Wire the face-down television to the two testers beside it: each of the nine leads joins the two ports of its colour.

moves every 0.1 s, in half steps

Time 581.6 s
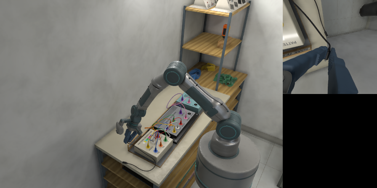C534 R466786537465593490418464456009e540650523

R501356498488514510500
R500354500484520514500
R498352499483524519500
R499352497481524520500
R499352497480524521500
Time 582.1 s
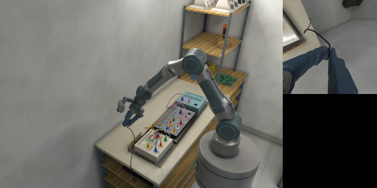C534 R465748537449585485418447478009e561631517

R498352499479526521500
R498350500481526520500
R498350498480526520500
R498352498481526521500
R498352500480524522500
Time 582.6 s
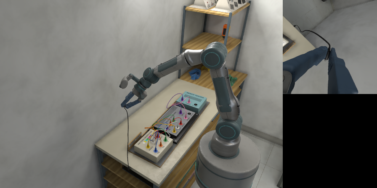C534 R465711537431571486427432507009e582620508

R498350500481524521500
R500350502481526522500
R502352504480526522500
R511358513481526521500
R521368528480526522500
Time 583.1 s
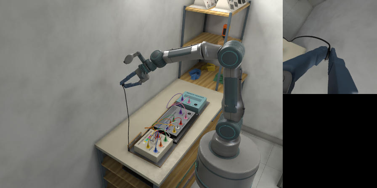C534 R465674539417556492445424535009e598615500

R543392555480526521500
R562416579481526521500
R579440598482526522500
R585458607480526521500
R588472611480526520500
